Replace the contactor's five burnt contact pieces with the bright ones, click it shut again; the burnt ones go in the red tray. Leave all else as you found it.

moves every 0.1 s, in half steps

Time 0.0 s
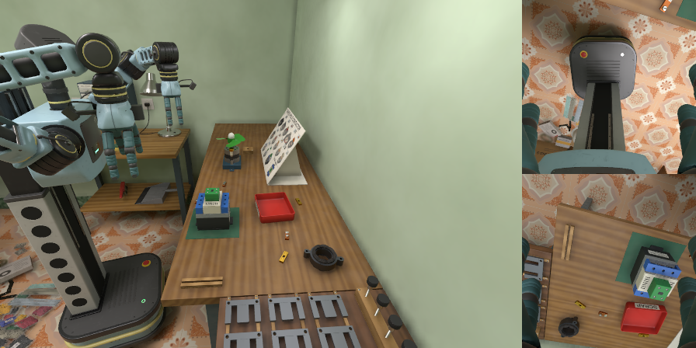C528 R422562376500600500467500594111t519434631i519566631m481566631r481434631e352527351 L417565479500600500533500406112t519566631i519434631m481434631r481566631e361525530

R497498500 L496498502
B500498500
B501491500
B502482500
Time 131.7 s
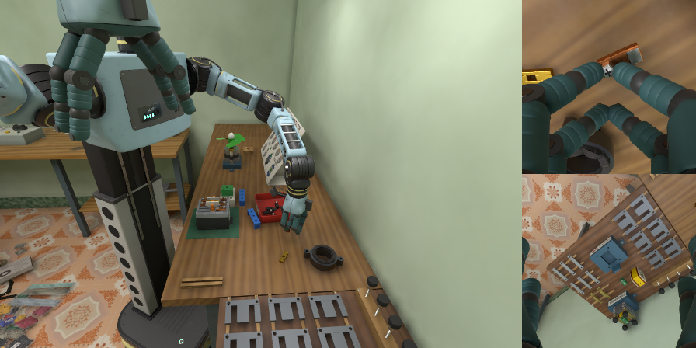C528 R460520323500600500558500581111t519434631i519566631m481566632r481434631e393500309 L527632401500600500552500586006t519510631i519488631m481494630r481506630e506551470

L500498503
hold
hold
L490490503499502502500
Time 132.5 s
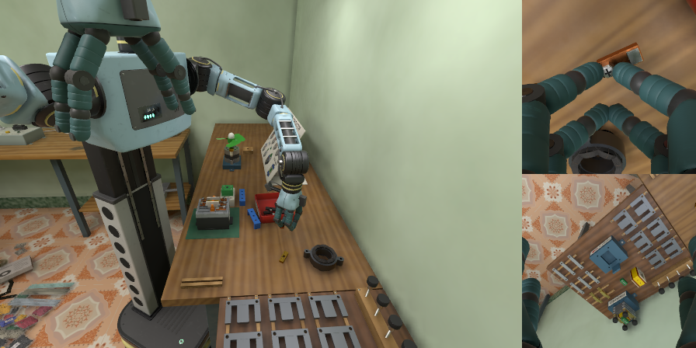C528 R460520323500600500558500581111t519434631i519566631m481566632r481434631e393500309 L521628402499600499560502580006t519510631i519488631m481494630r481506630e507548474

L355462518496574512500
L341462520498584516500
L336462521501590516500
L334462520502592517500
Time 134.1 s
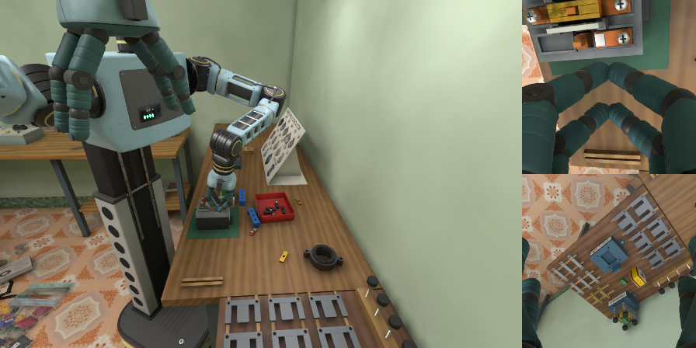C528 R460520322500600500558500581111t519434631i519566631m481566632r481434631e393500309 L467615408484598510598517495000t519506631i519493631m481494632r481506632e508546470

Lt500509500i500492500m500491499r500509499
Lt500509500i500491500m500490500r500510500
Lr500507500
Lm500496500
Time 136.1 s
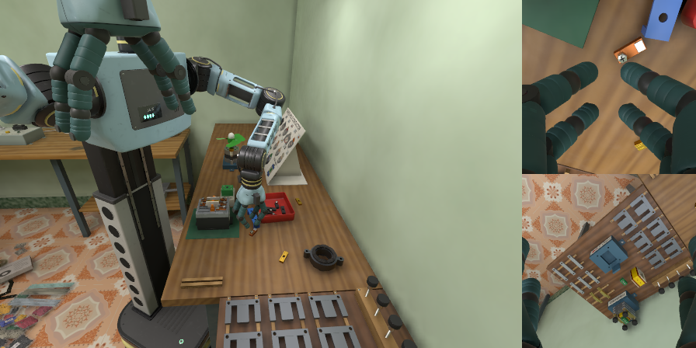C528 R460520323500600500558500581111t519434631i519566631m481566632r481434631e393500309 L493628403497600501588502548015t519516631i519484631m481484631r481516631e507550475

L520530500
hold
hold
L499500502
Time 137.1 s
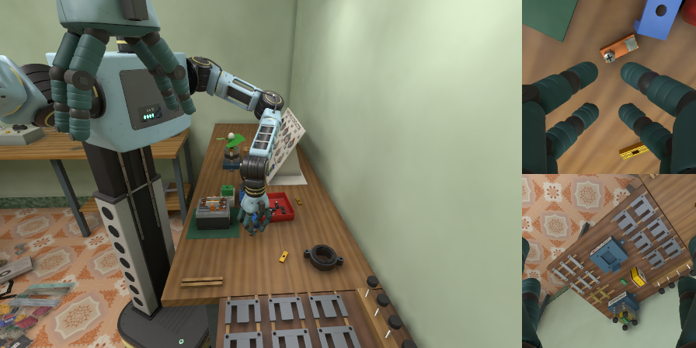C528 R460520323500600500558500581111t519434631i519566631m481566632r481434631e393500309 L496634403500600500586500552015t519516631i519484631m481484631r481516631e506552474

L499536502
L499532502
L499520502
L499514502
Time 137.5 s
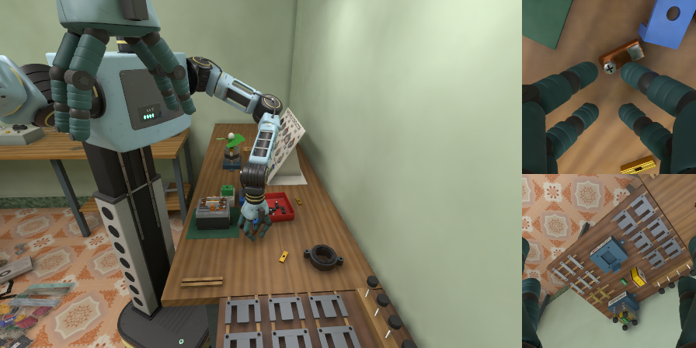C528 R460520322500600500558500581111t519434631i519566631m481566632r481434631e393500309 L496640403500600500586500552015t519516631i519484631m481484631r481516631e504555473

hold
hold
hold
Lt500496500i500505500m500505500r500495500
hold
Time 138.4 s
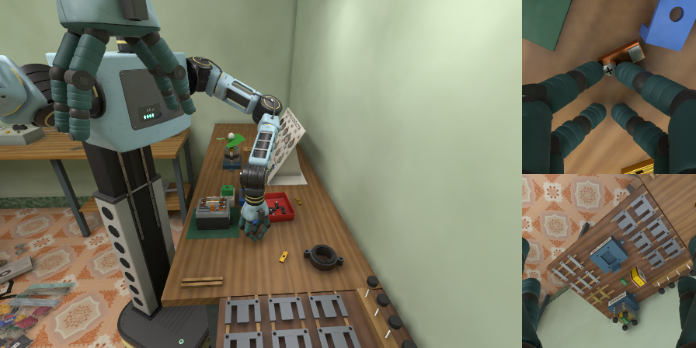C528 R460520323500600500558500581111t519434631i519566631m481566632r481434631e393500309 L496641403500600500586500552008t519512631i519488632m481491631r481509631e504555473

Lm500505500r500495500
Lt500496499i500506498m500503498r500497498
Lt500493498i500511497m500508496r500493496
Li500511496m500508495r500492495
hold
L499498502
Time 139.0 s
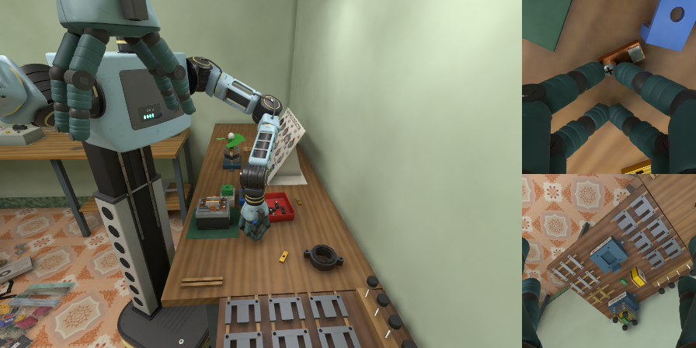C528 R460520323500600500558500581111t519434631i519566631m481566632r481434631e393500309 L496641403500600500586500552006t519511631i519489631m481494630r481506630e504556473

L499494502
L499488502
L500480503
L499470504
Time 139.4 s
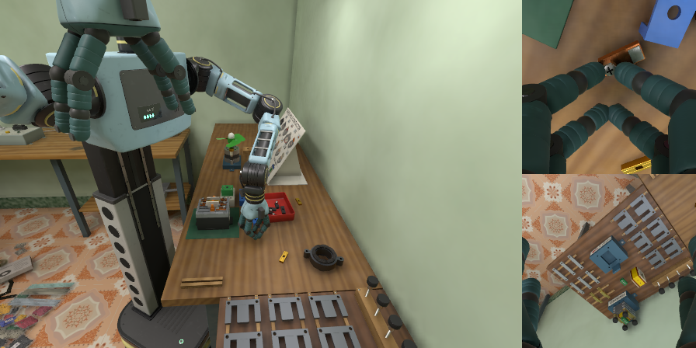C528 R460520322500600500558500581111t519434631i519566631m481566632r481434631e393500309 L496639403500600500586500552006t519511631i519490631m481494630r481506630e505555473

L499462504e511476506
L499460504
L499464502
L499476502
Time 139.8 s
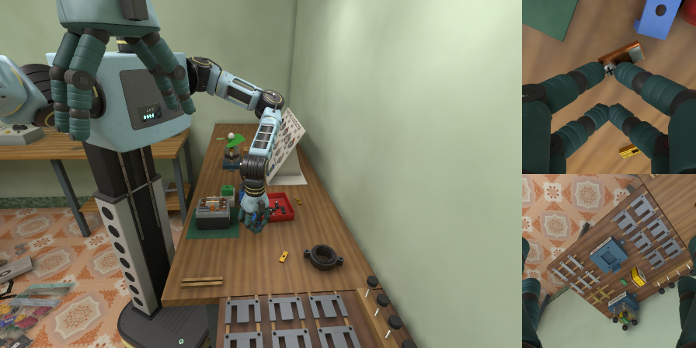C528 R460520323500600500558500581111t519434631i519566631m481566632r481434631e393500309 L496633403500600500586500552006t519511631i519490631m481494630r481506630e506551474

hold
hold
hold
L498488503499502502500
L492474504499504502500
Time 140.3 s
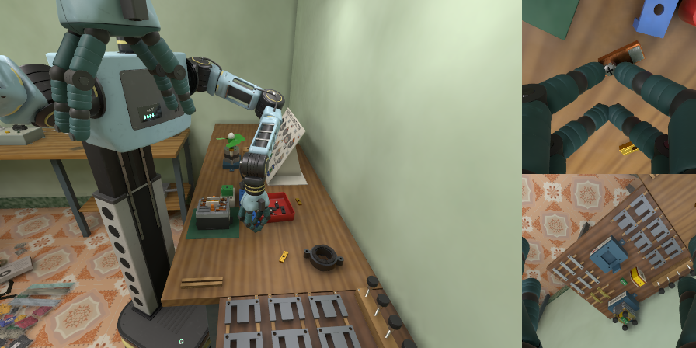C528 R460520323500600500558500581111t519434631i519566631m481566632r481434631e393500309 L496632403500600500586500551006t519511631i519490631m481494630r481506630e506551474

L474452505499512502500
L448438508499524504500
L412432513502544511500
L383434519502564517500
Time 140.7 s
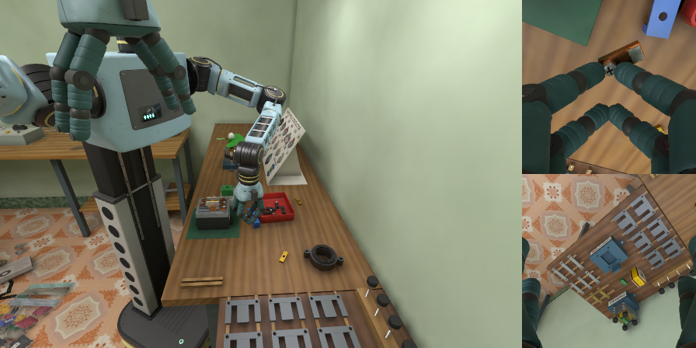C528 R460520323500600500558500581111t519434631i519566631m481566632r481434631e393500309 L491624404498600499590502544006t519511631i519490630m481494630r481506630e508547476

L363438522505580519500
L355442523507588520500
L357448522510586520500
L367456520511578518500e490496430
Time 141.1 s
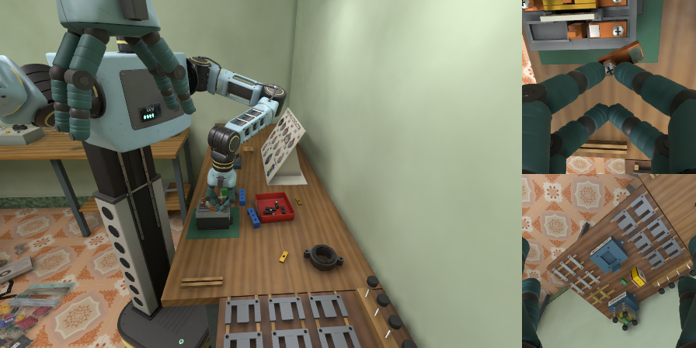C528 R460520323500600500558500581111t519434631i519566631m481566632r481434631e393500309 L466613407488599506599512495006t519511631i519490630m481494630r481506630e508545470

L389478517509562514500e486500432
L414500515507544510500
L446518512504526505500
L471526508
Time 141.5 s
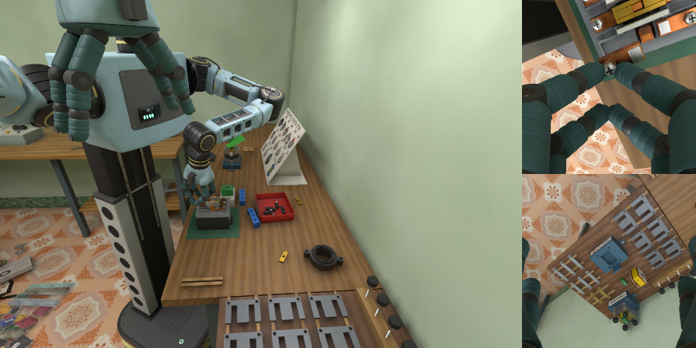C528 R460520322500600500558500581111t519434631i519566631m481566632r481434631e393500309 L450611410485598515592519467006t519511631i519490630m481494630r481506630e505546460

L489522504
L495512504
hold
hold
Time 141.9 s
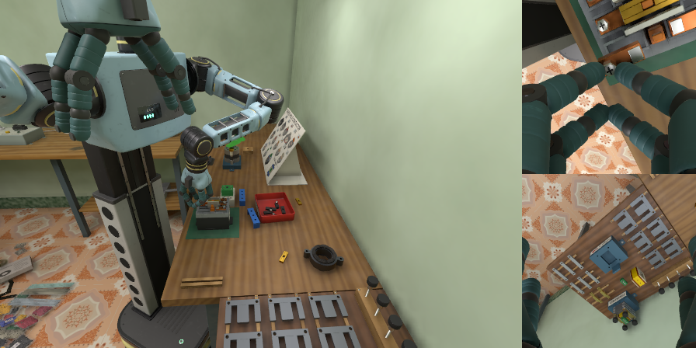C528 R460520323500600500558500581111t519434631i519566631m481566632r481434631e393500309 L448614410485598515592519465006t519511631i519490630m481494630r481506630e505548459

L499506502
L500514500503500500500
L500522500
L500524503
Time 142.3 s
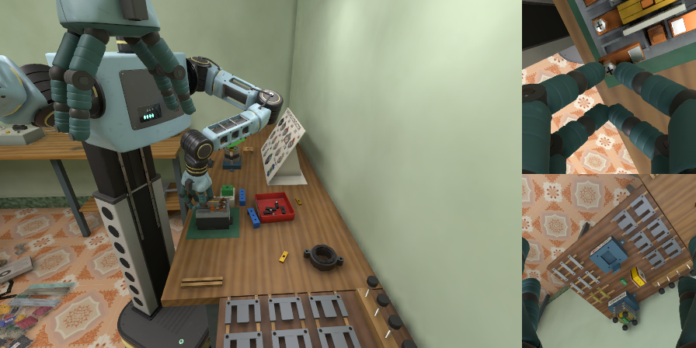C528 R460520322500600500558500581111t519434631i519566631m481566632r481434631e393500309 L448616410485597516592520466006t519511631i519490630m481494630r481506630e504549459

L499522502
L499518504
L499514504
L500512507
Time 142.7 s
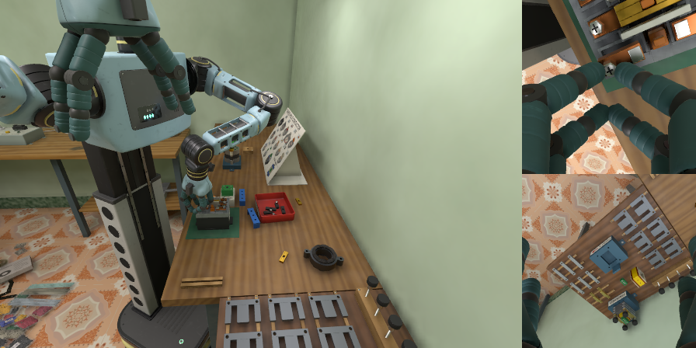C528 R460520322500600500558500581111t519434631i519566631m481566632r481434631e393500309 L448619410485597517592520466006t519511631i519490630m481494630r481506630e504550459

L498510506
L499510504
hold
L500504503498500499500
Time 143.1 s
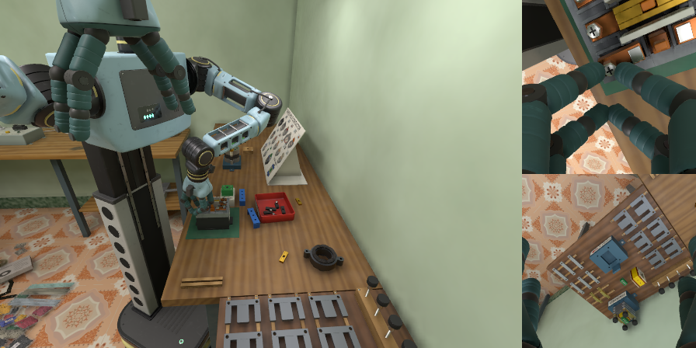C528 R460520322500600500558500581111t519434631i519566631m481566632r481434631e393500309 L448621410485598516592520466006t519511631i519490630m481494630r481506630e503551459

L500500503496500499500
L502498504491500498500
L502498507482500497500
L501498508478500493500
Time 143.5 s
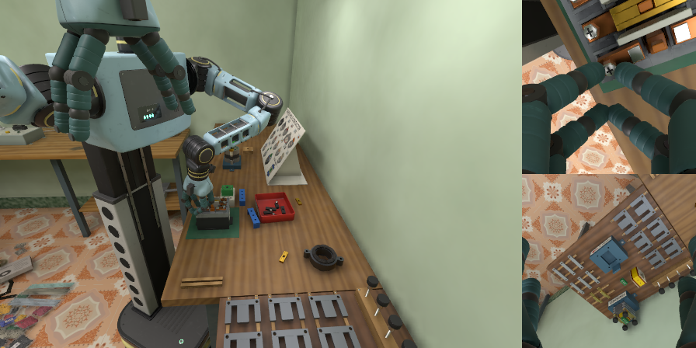C528 R460520322500600500558500581111t519434631i519566631m481566632r481434631e393500309 L449621410486599510592516465006t519511631i519489631m481494630r481506630e504551461

L496500509477500487500
L494502508481500483500
L492506507487500480500
L492508504495502481500
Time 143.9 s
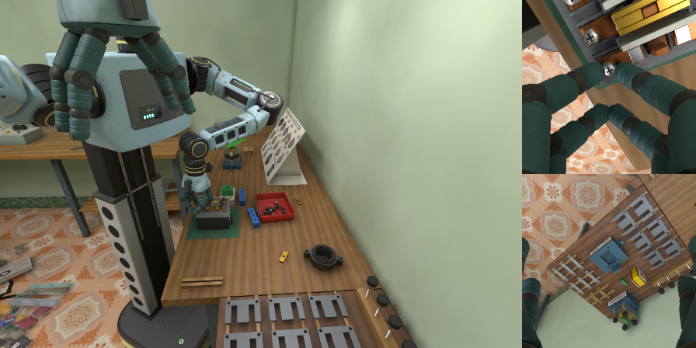C528 R460520323500600500558500581111t519434631i519566631m481566632r481434631e393500309 L448622411494600501593505463006t519511631i519489631m481494630r481506630e505550463

hold
L496502502500500493500
hold
hold
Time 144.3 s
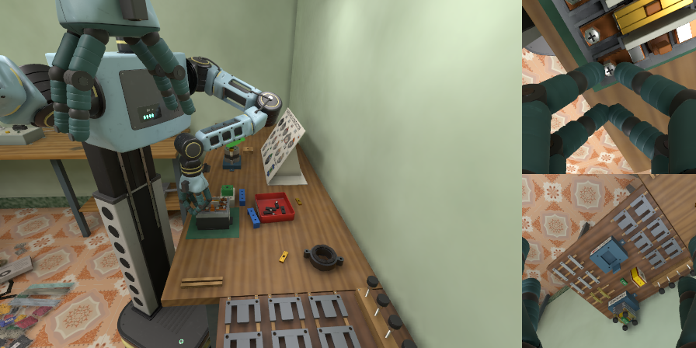C528 R460520322500600500558500581111t519434631i519566631m481566632r481434631e393500309 L448622411500600500593500463006t519511631i519489631m481494630r481506630e504551460

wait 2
Lt500497499i500505499m500504499r500496499
Lt500499500i500499500m500501500r500501500
Lt500502500i500498500m500498500r500502500
Lt500504500i500496500m500496500r500504500
Lt500504500
Li500498500
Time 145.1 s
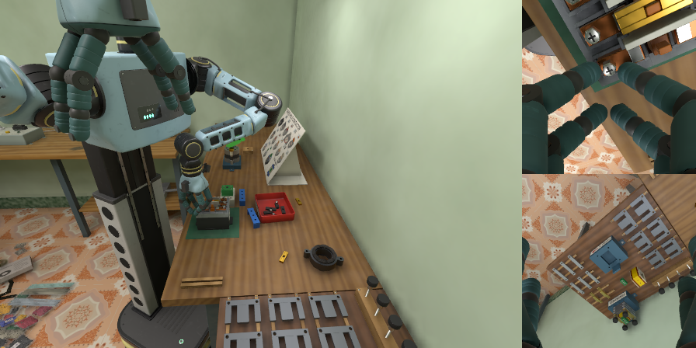C528 R460520322500600500558500581111t519434631i519566631m481566632r481434631e393500309 L448622411500600500593500463012t519514631i519486631m481491630r481509630e504551460

Lt500502500i500500499
L500500503i500501500
L500498503t500502500
L500494503
L500488503
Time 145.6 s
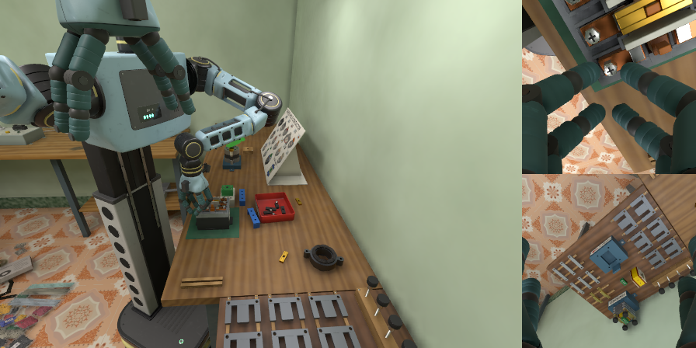C528 R460520322500600500558500581111t519434631i519566631m481566632r481434631e393500309 L448622411500600500593500463014t519516631i519486631m481490631r481510630e504551460

L500482503
L504474505t500499500i500499500m500497500r500503500
L510462510500496500500m500496500r500504500
L533460520500484500500m500496500
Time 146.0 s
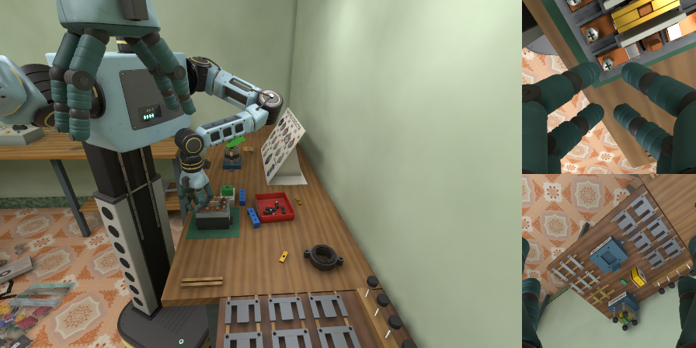C528 R460520322500600500558500581111t519434631i519566631m481566632r481434631e393500309 L449618412500600500593500464014t519516631i519486631m481488631r481512630e505549461

L565466534500462500500i500499500r500503500
L602484550500440500500
L629502565500420500500e515472645
L644514575500406500500
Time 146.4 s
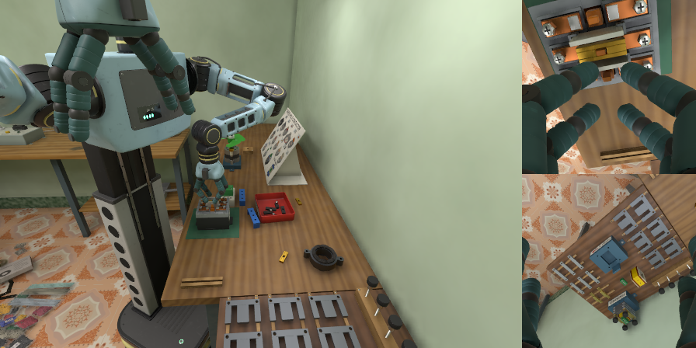C528 R460520322500600500558500581111t519434631i519566631m481566632r481434631e393500309 L463614418500600500600500492015t519516631i519485631m481485631r481515630e508545478

L650518577500400500500
L652520575501398498500
L652520575501398498500
L653522576501396498500
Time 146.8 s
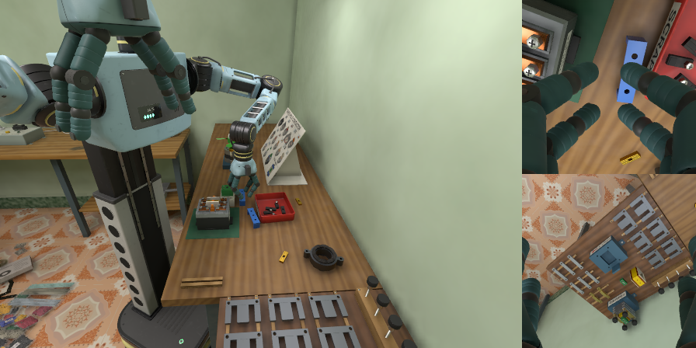C528 R460520323500600500558500581111t519434631i519566631m481566632r481434631e393500309 L485617429499600500591501542015t519516631i519485631m481485631r481515630e505541502

L653522576501396498500e470484573
L653522576500396497500e475482556
L653520576500398497500
L653522576500400497500
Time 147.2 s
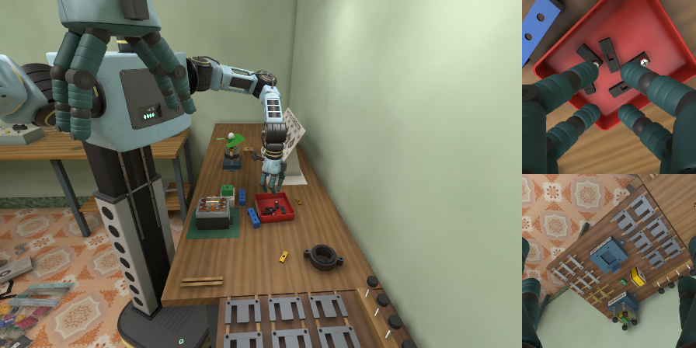C528 R460520323500600500558500581111t519434631i519566631m481566632r481434631e393500309 L511621442499600500551500586015t519516631i519485631m481485631r481515630e500539513

L652524575501400498500
L639530568501410498500
L620540556500426497500
L587546541500450497500
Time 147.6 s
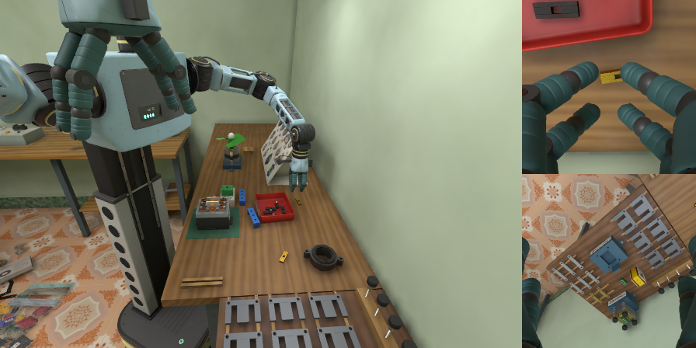C528 R460520323500600500558500581111t519434631i519566631m481566632r481434631e393500309 L538626455499600500492500600015t519516631i519485631m481485631r481515630e500540513

L552546524500472497500
L522536511
L506522502
hold
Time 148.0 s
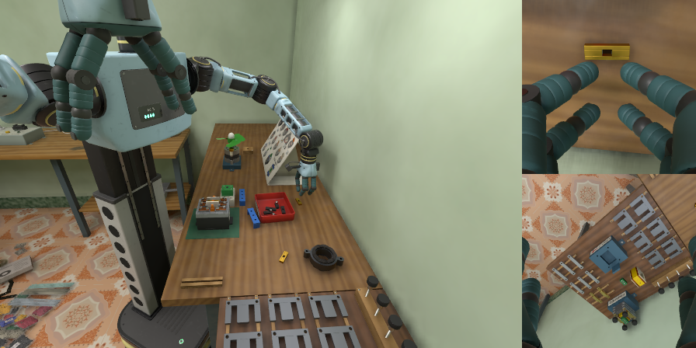C528 R460520323500600500558500581111t519434631i519566631m481566632r481434631e393500309 L546633459500600500479500598015t519516631i519485631m481485631r481515630e501543511

L497502498
hold
hold
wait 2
L496498499
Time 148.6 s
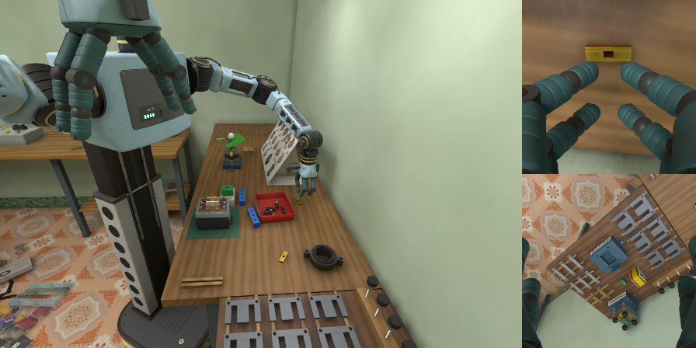C528 R460520323500600500558500581111t519434631i519566631m481566632r481434631e393500309 L545633458500600500480500598015t519516631i519485631m481485631r481515630e501543510

hold
hold
hold
L498502499t500507500i500493500m500493500r500507500
L500504500t500514500i500486500m500485500r500514500
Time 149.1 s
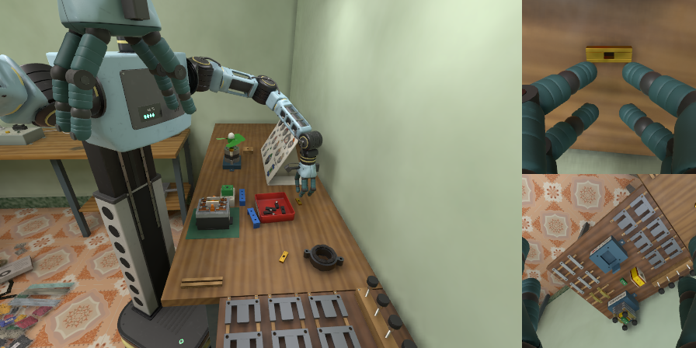C528 R460520323500600500558500581111t519434631i519566631m481566632r481434631e393500309 L545633458500600500480500598022t519519631i519482631m481482631r481518630e501543510

L500510500
L499514502m500491500r500509500
L499520502500498500500
L499524502
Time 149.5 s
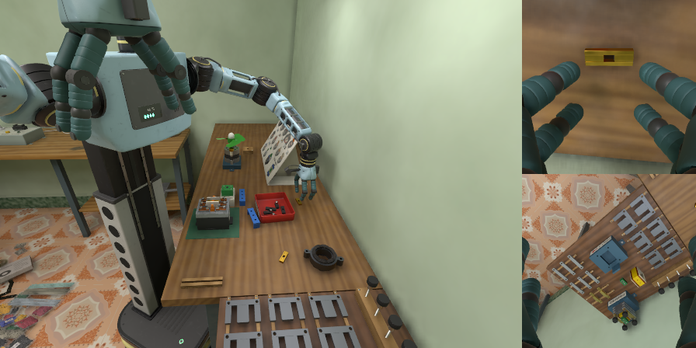C528 R460520323500600500558500581111t519434631i519566631m481566632r481434631e393500309 L545636458500600500479500598042t519530631i519471631m481471631r481529631e501544509

L500530500
L500532500500500500500
L500526500
L499518502
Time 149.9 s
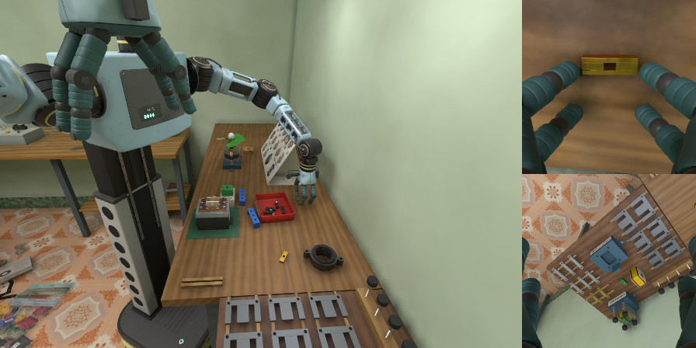C528 R460520323500600500558500581111t519434631i519566631m481566632r481434631e393500309 L546641458500600500479500598043t519530631i519471631m481471631r481529631e502547507

hold
hold
hold
hold
Lt500488500i500512500m500511500r500489500
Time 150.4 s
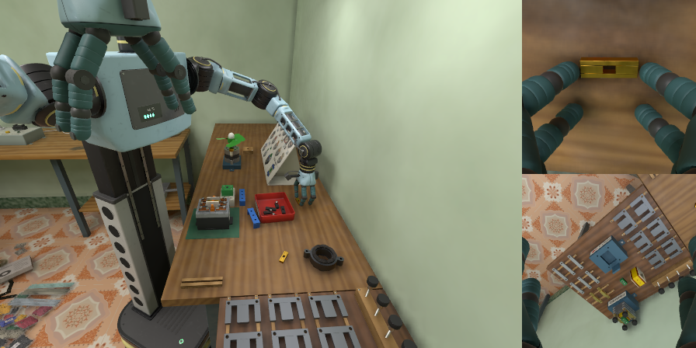C528 R460520323500600500558500581111t519434631i519566631m481566632r481434631e393500309 L546642458500600500479500598042t519529631i519471631m481471631r481529631e501547507

hold
Lt500491500i500509500m500511500r500489500
Lt500502499i500499499m500511500r500489500
Lt500497499i500506498m500502500r500498500
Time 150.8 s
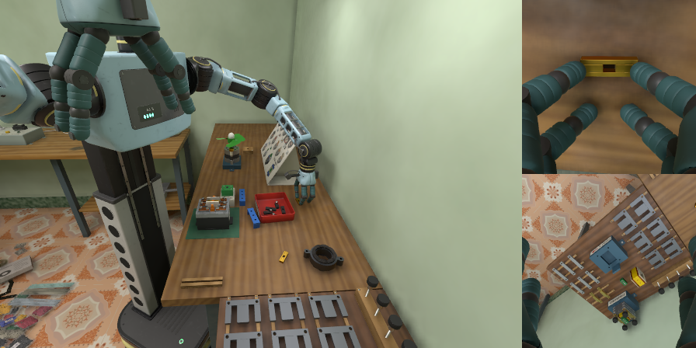C528 R460520323500600500558500581111t519434631i519566631m481566632r481434631e393500309 L546641458500600500479500598031t519523631i519475632m481483631r481517631e502547507

Lt500491498i500514496m500507497r500493497
Lt500491499i500513497m500504498r500496498
L497500500m500505498r500496498
L499496502t500493498i500511497m500504498r500497499
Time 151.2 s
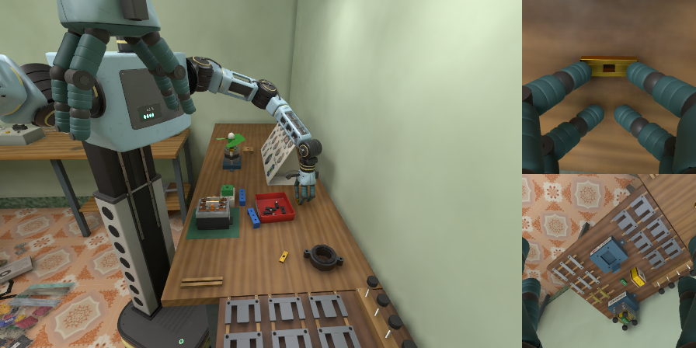C528 R460520323500600500558500581111t519434631i519566631m481566632r481434631e393500309 L546641458500600500479500598024t519520631i519480631m481489629r481512629e502547507

L499492502i500512496m500504498r500496498
L499482502t500492497i500513496m500504498r500496498
L497472500t500491497i500515495m500504498r500496498
L497466500t500490497i500516495m500504499r500496499
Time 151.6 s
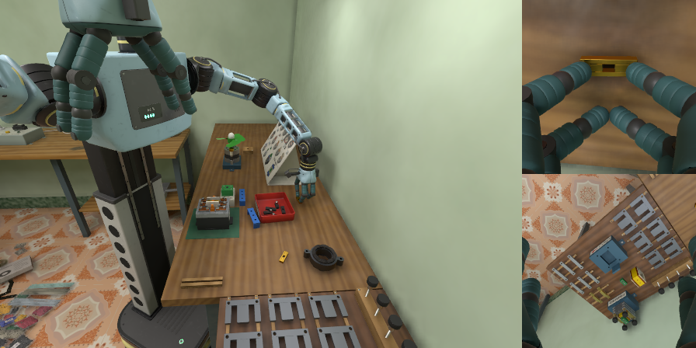C528 R460520323500600500558500581111t519434631i519566631m481566632r481434631e393500309 L546639458500600500479500598024t519520631i519480631m481493627r481508627e501546508

L497468500
L499476502
L498486499
hold
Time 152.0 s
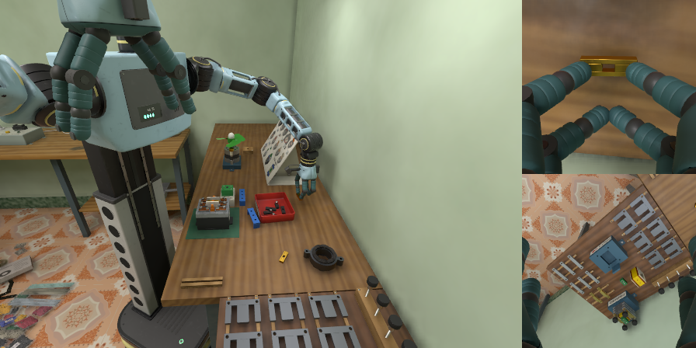C528 R460520323500600500558500581111t519434631i519566631m481566632r481434631e393500309 L546635458500600500479500598024t519520631i519479631m481494627r481507627e501544509

hold
hold
L490488497500502500500
L477478490500508500500
L448468476500524500500e498482513
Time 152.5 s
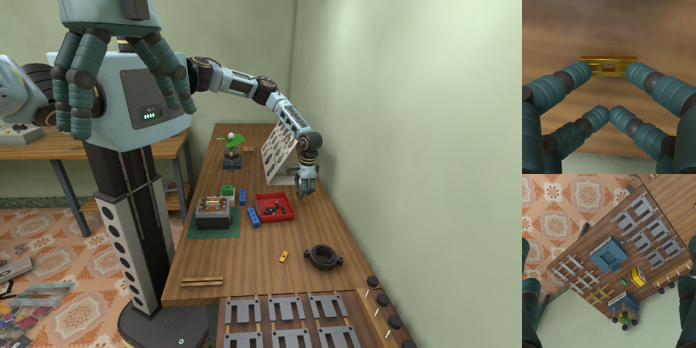C528 R460520323500600500558500581111t519434631i519566631m481566632r481434631e393500309 L544633457500600500481500598024t519520631i519479631m481494627r481507627e501543510

L419462458500542500500e498476516
L385460440499562502500
L363458429499576502500
L351458422500586503500
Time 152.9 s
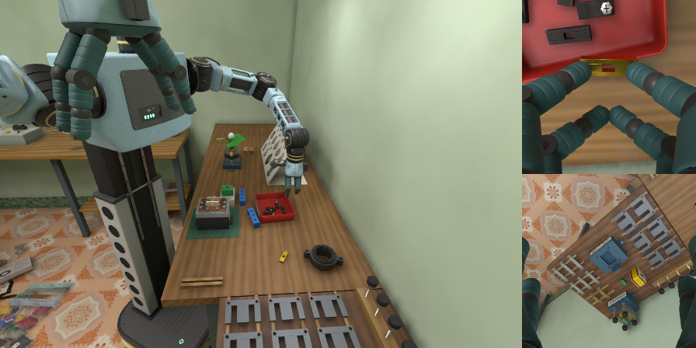C528 R460520323500600500558500581111t519434631i519566631m481566632r481434631e393500309 L528627449500600500511500599024t519520631i519480631m481494627r481507627e500540513

L348458419500590503500
L348458419500592503500
L348458419500592503500
L348458419500592503500e533502420
